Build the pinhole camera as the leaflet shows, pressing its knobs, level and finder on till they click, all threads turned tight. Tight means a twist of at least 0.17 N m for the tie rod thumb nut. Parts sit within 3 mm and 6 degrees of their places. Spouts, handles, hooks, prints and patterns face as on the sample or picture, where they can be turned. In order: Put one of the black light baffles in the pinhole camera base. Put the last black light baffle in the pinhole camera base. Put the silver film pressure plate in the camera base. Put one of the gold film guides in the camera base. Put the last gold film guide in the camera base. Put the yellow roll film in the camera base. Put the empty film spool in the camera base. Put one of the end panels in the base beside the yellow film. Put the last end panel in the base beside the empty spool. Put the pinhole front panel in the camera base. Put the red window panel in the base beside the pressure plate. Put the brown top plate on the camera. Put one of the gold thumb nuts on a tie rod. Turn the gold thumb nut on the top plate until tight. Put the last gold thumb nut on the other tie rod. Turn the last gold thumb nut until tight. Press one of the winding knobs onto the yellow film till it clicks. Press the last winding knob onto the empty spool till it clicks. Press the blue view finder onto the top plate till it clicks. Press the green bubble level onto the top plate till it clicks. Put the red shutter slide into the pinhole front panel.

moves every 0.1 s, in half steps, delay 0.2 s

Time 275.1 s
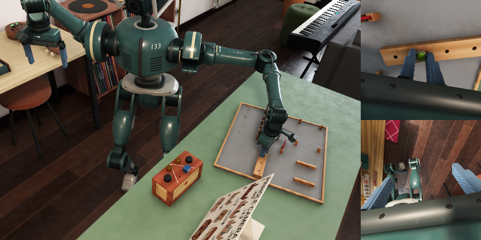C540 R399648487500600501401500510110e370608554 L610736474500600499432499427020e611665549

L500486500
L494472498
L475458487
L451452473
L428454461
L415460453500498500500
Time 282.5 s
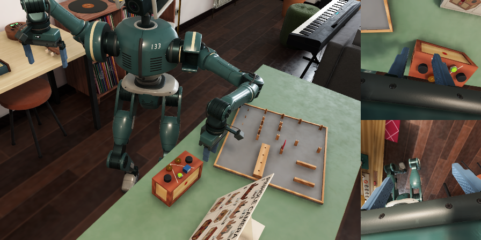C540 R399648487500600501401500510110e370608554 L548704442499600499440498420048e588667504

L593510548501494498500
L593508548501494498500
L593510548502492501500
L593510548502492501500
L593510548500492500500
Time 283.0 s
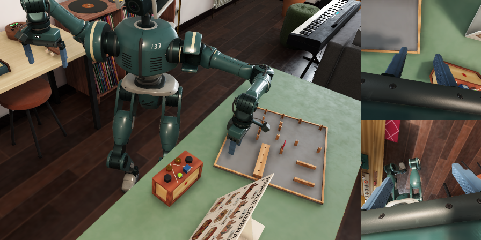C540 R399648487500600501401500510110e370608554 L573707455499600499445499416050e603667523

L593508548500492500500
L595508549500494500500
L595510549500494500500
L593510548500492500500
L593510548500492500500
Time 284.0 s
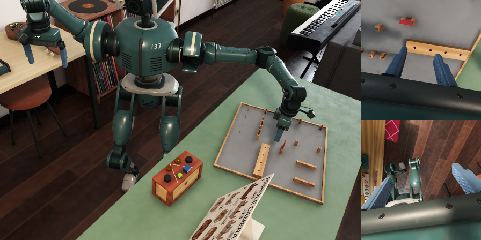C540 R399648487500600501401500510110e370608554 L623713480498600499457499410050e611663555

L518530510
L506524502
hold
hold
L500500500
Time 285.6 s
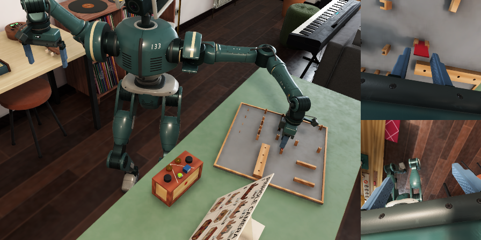C540 R399648487500600501401500510110e370608554 L632728485497600500461499408038e611662556

L500500500500500500462
hold
hold
hold
hold
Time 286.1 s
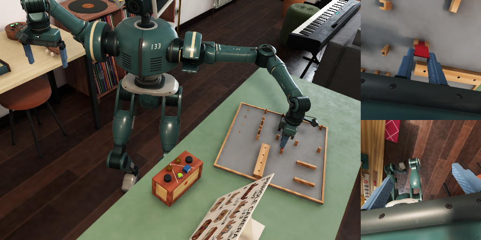C540 R399648487500600501401500510110e370608554 L632729485497600500461499408026e611662556

hold
L500486500e502506505
L500468500
L500442500
L492424499
L463424489
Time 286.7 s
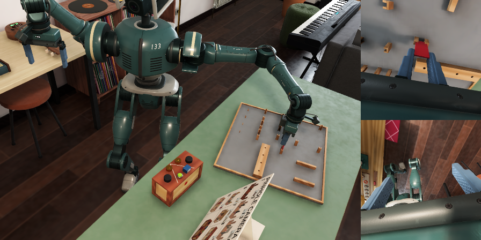C540 R399648487500600501401500510110e370608554 L632724485497600500461499408025e611663557

L434434476500502500500
L414452468500506500500
L402468465500506500500
L397480465500508500500
L397482467500508500500
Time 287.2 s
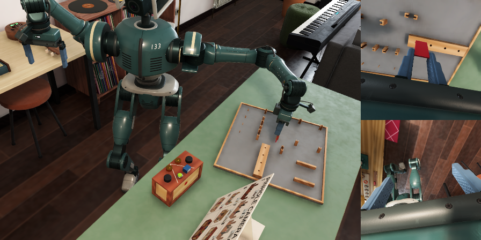C540 R399648487500600501401500510110e370608554 L617707480498600499459498409025e611663555

L395482466500508500500
L396482465500508500500
L397482465500508500500e485506437
Re498498499 L397482465500508500500e482500434
L397482465500508500500
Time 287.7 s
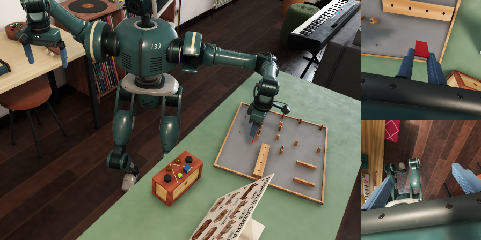C540 R399648487500600501401500510110e370608554 L589701470499600499452499412025e610665543

L397482465499508502500
L397482465499508502500
L397482465500508500500
L397482465500508500500
Re502500501 L395482466500508500500e448480428
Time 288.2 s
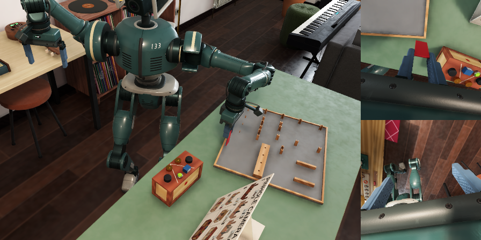C540 R399648487500600501401500510110e369608554 L561696461499600499446499416025e603665523

L397482467500508500500e445458435
L397480465498508499500e438460437
L397482465497508501500e434462442
L397488467499508502500e429464446
L399500466500506500500e422476448
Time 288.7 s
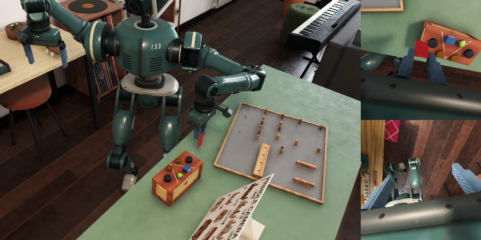C540 R399648487500600501401500510110e370608554 L532691452499600500440499420025e587659503

L403518468500506500500
L428548476
L457570484497502501500
L483574493497502501500
L496564498
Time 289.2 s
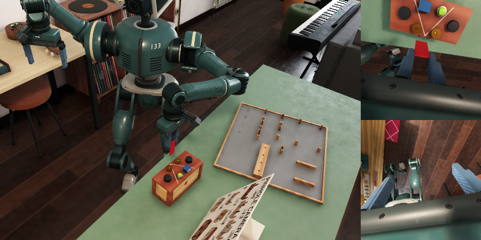C540 R399648487500600501401500510110e370608554 L509697444500600500436500423025e568655490

L500544500
L500528500
L502514501
hold
hold
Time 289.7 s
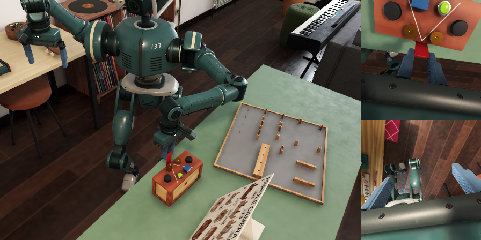C540 R399648487500600501401500510110e370608554 L507710444499600499435499424025e568662489

hold
L499502502
L499504502
L499506502
L499510502
L499512502
L500512500
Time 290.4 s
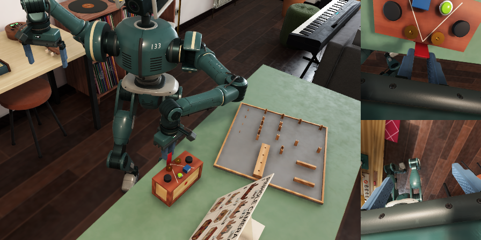C540 R399648487500600501401500510110e370608554 L507711444499600499435499424025e568663489

L500508500
hold
hold
hold
L500508500
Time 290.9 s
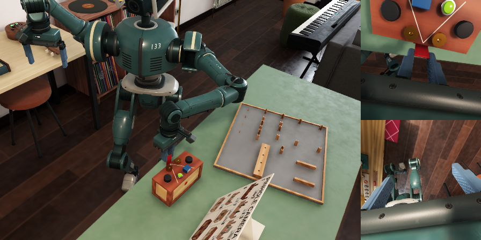C540 R399648487500600501401500510110e370608554 L507713444499600499435499424025e568664489

L500518500
L500528500
L500534500
L500532500
L500526500500502500500
L500518500
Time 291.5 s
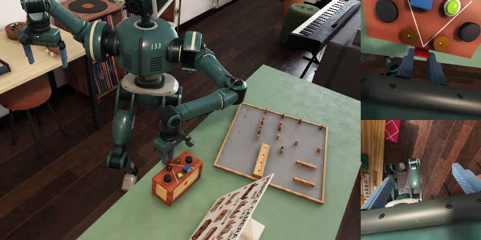C540 R399648487500600501401500510110e370608554 L507719444499600499435499424025e568666490

L500510500
L500506500
hold
hold
L500500500500500500510
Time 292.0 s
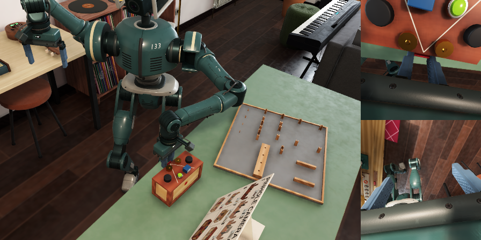C540 R399648487500600501401500510110e370608554 L507723444499600499435499424025e568668490

L500500500500500500505
hold
hold
hold
hold
L500488500
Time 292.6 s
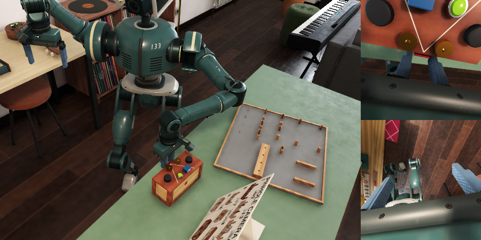C540 R399648487500600501401500510110e370608554 L507723444499600499435499424030e568668490

L500470500
L500444500
L501422503
L504408517
L509404536
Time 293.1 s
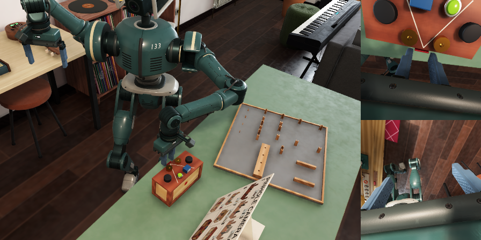C540 R399648487500600501401500510110e370608554 L507717444499600499435499424030e569665490

L512416553
L515434563
L516452561
L513466551e525480519
L509480536
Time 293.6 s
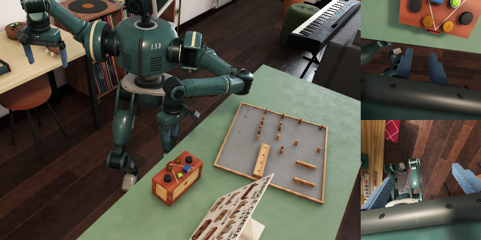C540 R399648487500600501401500510110e370608554 L510694455499600499435498424030e574656493

L503488523
L502494512
L501498503
hold
hold
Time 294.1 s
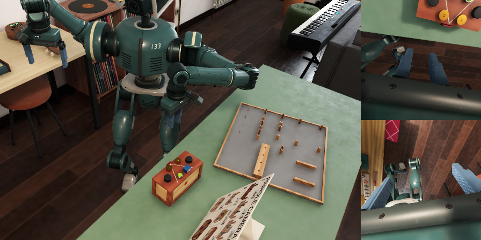C540 R399648487500600501401500510110e370608554 L512688464499600499435499424030e578653496

hold
hold
hold
hold
hold
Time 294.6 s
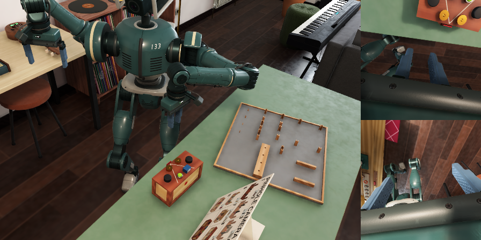C540 R399648487500600501401500510110e370608554 L512688464499600499435499424030e578653496

hold
hold
hold
hold
hold
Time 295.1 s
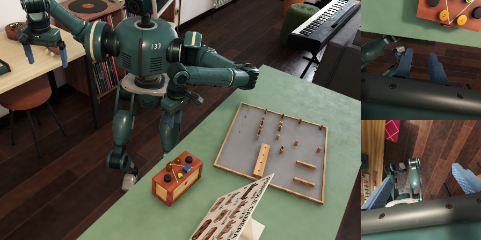C540 R399648487500600501401500510110e370608554 L512688464499600499435499424030e578653496

done
